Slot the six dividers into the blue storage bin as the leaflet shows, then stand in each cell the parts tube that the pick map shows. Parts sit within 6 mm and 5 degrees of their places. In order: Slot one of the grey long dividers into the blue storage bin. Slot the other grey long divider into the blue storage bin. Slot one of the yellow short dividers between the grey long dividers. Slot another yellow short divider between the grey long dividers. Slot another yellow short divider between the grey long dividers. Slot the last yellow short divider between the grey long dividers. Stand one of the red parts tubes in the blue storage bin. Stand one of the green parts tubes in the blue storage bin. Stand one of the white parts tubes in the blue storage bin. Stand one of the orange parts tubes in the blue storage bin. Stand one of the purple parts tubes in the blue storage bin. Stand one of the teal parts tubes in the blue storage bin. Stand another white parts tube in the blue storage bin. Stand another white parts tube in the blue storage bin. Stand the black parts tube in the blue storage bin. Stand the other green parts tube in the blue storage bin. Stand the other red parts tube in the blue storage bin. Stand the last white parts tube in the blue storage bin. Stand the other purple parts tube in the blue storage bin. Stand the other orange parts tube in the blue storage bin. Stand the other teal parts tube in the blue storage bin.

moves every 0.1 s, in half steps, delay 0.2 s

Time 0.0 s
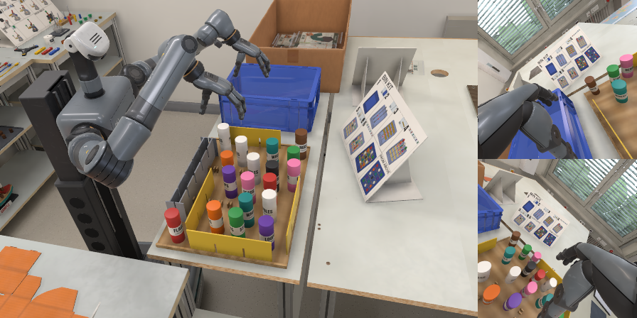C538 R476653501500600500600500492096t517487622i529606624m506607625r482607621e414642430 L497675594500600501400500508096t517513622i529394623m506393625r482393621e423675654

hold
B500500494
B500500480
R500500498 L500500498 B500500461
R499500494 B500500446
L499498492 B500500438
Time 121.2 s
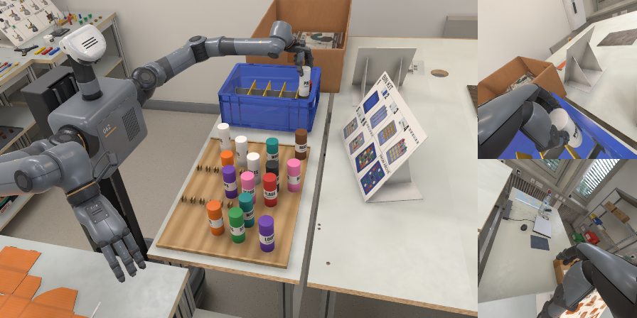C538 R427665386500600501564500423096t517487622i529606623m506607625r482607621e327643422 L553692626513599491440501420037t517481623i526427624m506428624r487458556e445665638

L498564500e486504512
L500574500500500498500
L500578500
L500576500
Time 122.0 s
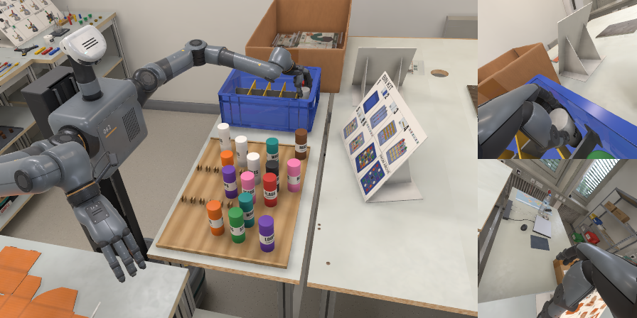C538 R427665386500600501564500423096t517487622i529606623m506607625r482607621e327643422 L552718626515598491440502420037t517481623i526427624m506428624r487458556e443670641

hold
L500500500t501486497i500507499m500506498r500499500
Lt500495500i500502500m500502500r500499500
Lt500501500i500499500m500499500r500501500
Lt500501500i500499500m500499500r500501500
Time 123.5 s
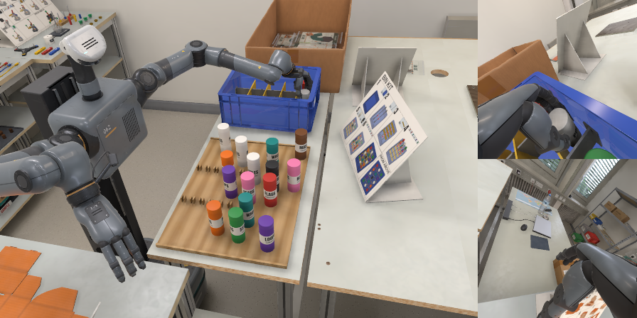C538 R427665386500600501564500423096t517487622i529606623m506607625r482607621e327643422 L552719626515598491440502420051t517487624i527420625m506420625r487460565e443670641

L488402478500506502500
L472404449501516504500
L455422419505524507500
L445446397507532507500e491472503
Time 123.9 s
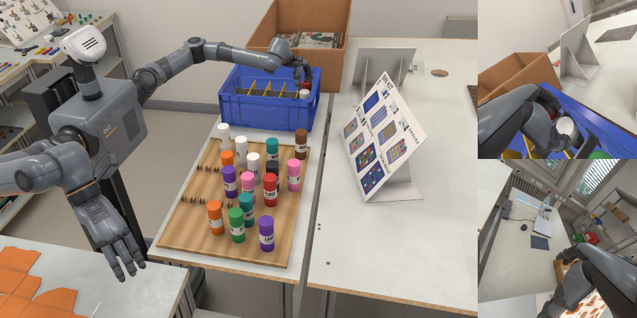C538 R427665386500600501564500423096t517487622i529606623m506607625r482607621e327643422 L550701623515598490437502422051t517487624i527420625m506420625r487460566e442664641

L442466387507538507500
L441486382509542510500
L439496382509544510500
L437504380509546508500
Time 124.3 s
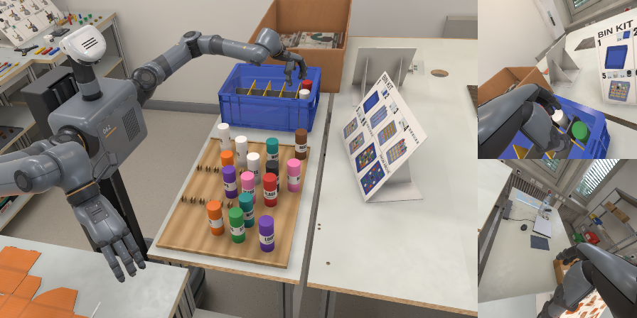C538 R426665386500600501564500423096t517487622i529606623m506607625r482607621e327643422 L538691600508599493420502440051t517487624i527420625m506420625r487460566e440660641

L439506380509546508500
L437512380511546506500e528512478
L437516380511546504500e533512471
L439518382511546504500e538520466
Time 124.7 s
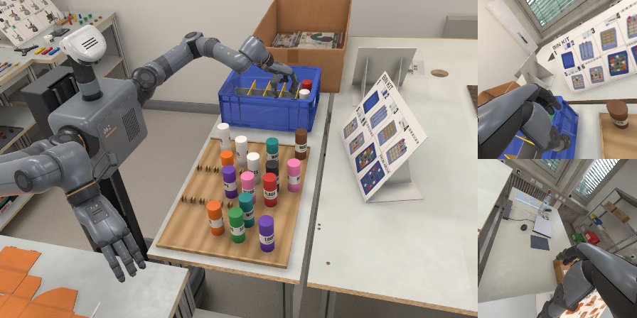C538 R427665386500600501564500423096t517487622i529606623m506607625r482607621e327643422 L524691575501600499405501470051t517487624i527420625m506420625r487460566e444662638

L439518382510546504500e541522460
L437518382510544502500e545522451
L437520382512544500500e549524441
Re500504498 L435520381512546500500e548524433
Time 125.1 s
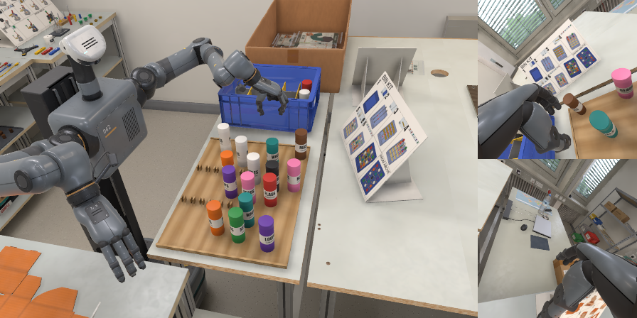C538 R427665386500600501564500423096t517487622i529606623m506607625r482607621e327643422 L512694553500600507400500500051t517487624i527420625m506420625r487460566e451666632

L435518381511546498500e543518428
L437518384511544496500e540516422
L437518384509544495500e537516415
L437520384509544495500e531510412
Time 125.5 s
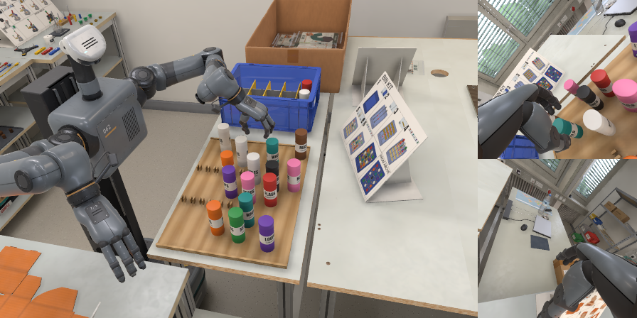C538 R427665386500600501564501423096t517487622i529606623m506607625r482607621e328644421 L496699525506599516407500537051t517487624i527420625m506420625r487460566e463671613

Re498498502 L436520386509544493500
L434518385507544493500
L434516385505542493500
L434520385505538493500
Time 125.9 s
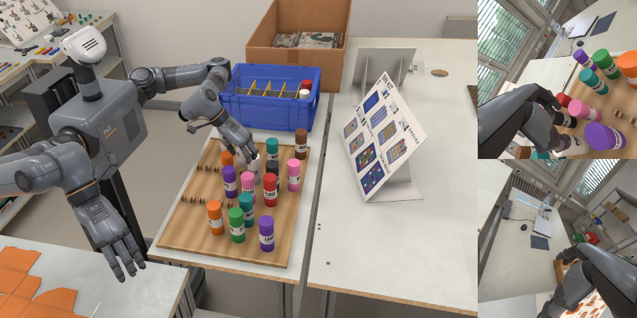C538 R427665386500600501564500423096t517487622i529606623m506607625r482607621e327643422 L482703500517597520425500566051t517487624i527420625m506420625r487460566e469672593

L438518388503534492500
L448516404503526494500
L457512422501518496500
L472508449498512498500
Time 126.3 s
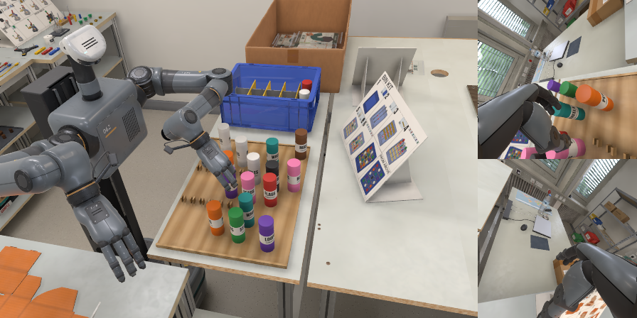C538 R427665386500600501564500423096t517487622i529606623m506607625r482607621e327644422 L470706478526595518443500582051t517487624i527420625m506420625r487460566e469673576

L484504473498506500500e494494475
L494502489
L499500496498502500500
hold
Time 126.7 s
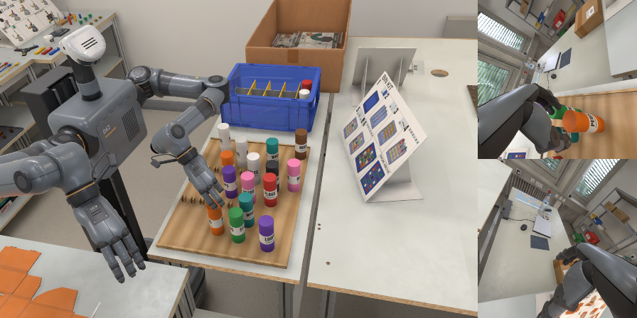C538 R427665386500600501564500423096t517487622i529606623m506607625r482607621e327643422 L463708465530594517452500588051t517487624i527420625m506420625r487460566e467672565

hold
L500512498t500502500i500498500m500498500
L500526498
L500534498
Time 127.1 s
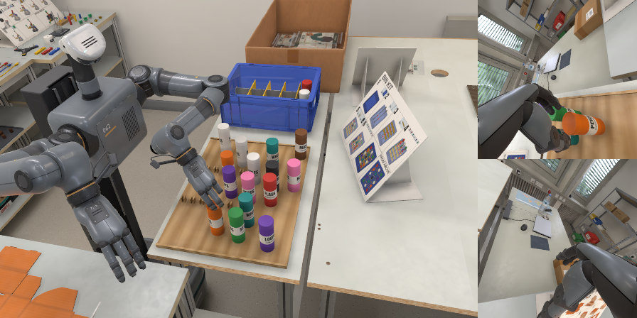C538 R427665386500600501564500423096t517487622i529606623m506607625r482607621e327643422 L462708465530594516453500588051t517487624i527420625m506420625r487460566e467672564

L500538500
L502534500
L502526500
L500514500
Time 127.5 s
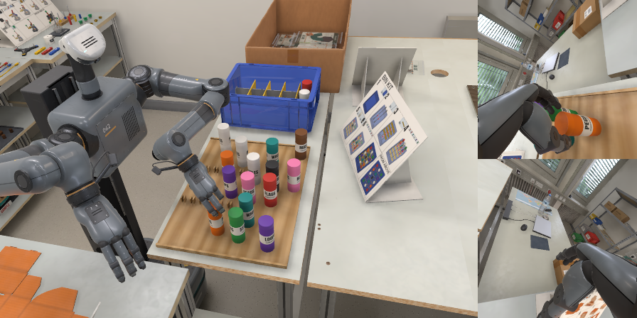C538 R427665386500600501564500423096t517487622i529606623m506607625r482607621e327643422 L462716464530594516453500588054t517489624i527418625m506418625r487460566e466676564

hold
hold
hold
Lt500494500i500505500m500505500
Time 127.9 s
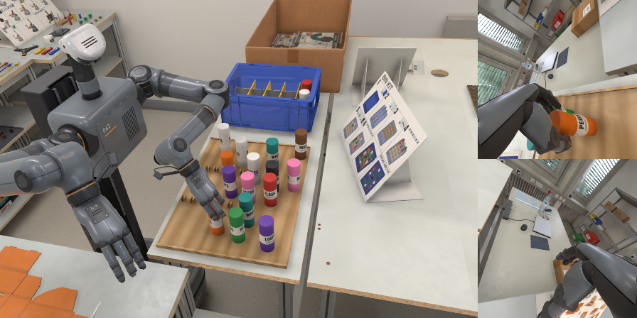C538 R427665386500600501564500423096t517487622i529606623m506607625r482607621e327643422 L462718464530594515453500588054t517489624i527418625m506418625r487460566e466677565

hold
Li500505500m500505500
Lt500496500i500505500m500505500
Lt500496500i500505500m500505500
Lt500496500i500505500m500505500
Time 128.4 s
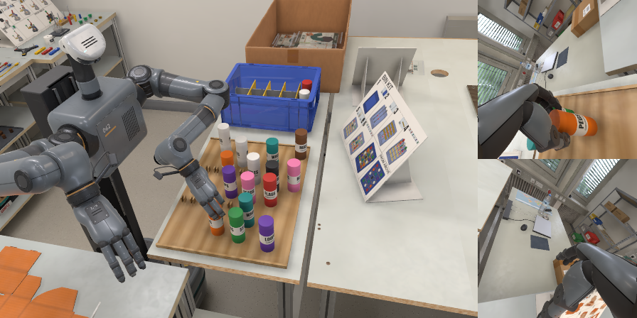C538 R427665386500600501564500423096t517487622i529606623m506607625r482607621e327643422 L462718464530594515453500588042t517483624i526424625m506424625r487460566e466677565

Lt500499500i500501500m500501500
Lt501492499i500503500m500503499r500500499
Lt501484497i500506499m500506498r500500497
Lt502479496i499509498m500509497
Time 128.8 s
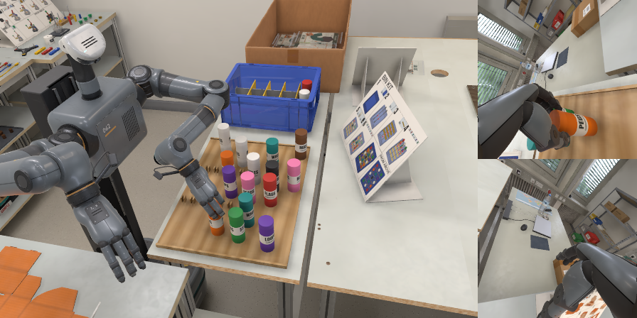C538 R427665386500600501564500423096t517487622i529606623m506607625r482607621e327643422 L462718464530594515453500588040t517482624i526426625m506427625r487460566e466677565

L500486500t501481496r500500497
L500464500t501480496i499511498m500511497r500500497
L501436506
L506408515500500502500i499511498r500500497e506454511
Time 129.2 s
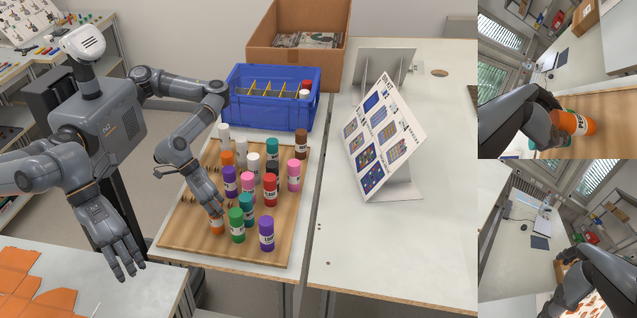C538 R427665386500600501564500423096t517487622i529606623m506607625r482607621e327643422 L463715464530594516453500588037t517480623i526427625m506427625r487460562e466676564

L514398535
L526402559r500499497
L539414580
L547432593
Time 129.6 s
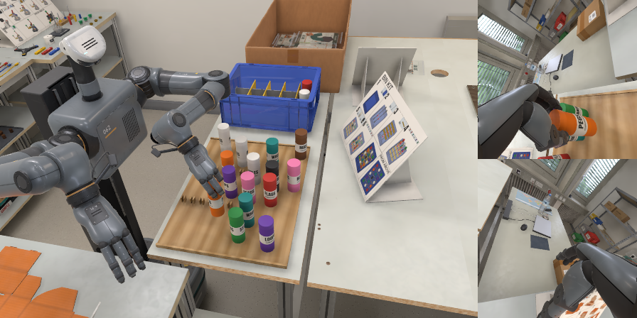C538 R426665386500600501564501423096t517487622i529606623m506607625r482607621e327644422 L466695471529594515453500588037t516480624i526427625m506428625r487459559e468667571

L549448602t502480495r500499499
L553458606
L554464609e486490605
L552472608502498502500e478490606
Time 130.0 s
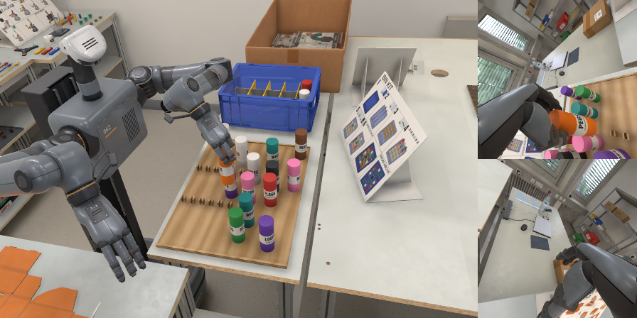C538 R427665386500600501564501423096t517487622i529606623m506607625r482607621e328644422 L477683492530594515453501588036t516480623i526427625m506428625r487458557e469665591

L552478612
L554482613
L554482613500498500500
L552486612
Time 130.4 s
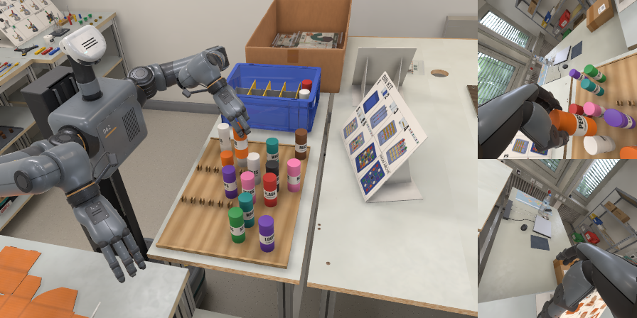C538 R427665386500600501564501423096t517487622i529606623m506607625r482607621e327644422 L489678516529594516452500588036t516480623i526427625m506428625r487458557e462664614

L550488612
L549488614
L547488614500498500500e423468572
L545490613
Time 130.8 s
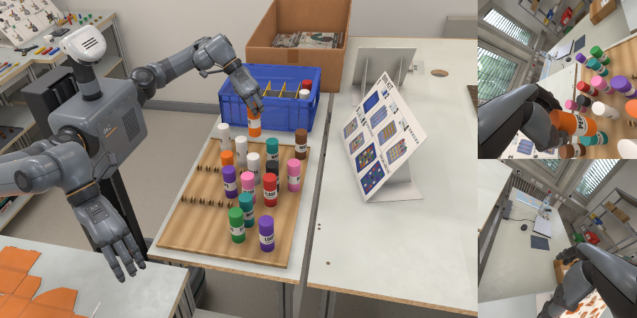C538 R427665386500600501564501423096t517487622i529606623m506607625r482607621e327644422 L500675541529594516451500587036t516480623i526427625m506428625r487458557e449662634

L545488615
L545488615502498500500
L545488615
L543490615500498498500
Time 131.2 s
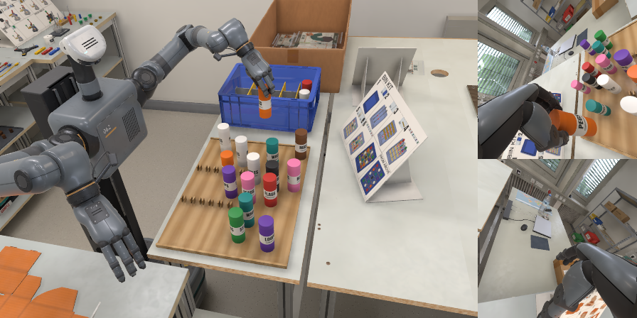C538 R427665386500600501564500423096t517487622i529606623m506607625r482607621e327644422 L510673566528594517451499587036t516480623i526427625m506428625r487458557e432652645

L541490615500498498500
L541490617
L541492619502498500500
L541496619
